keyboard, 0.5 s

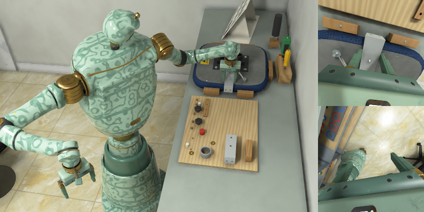R -382 1164 867, 0 100 1, -79 0 -62, 110. L 324 1291 1667, 1 100 0, -98 1 21, 49. Base. Camera 1367, -4 66 75, 100 6 0

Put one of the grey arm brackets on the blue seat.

L> a1 f3 z25
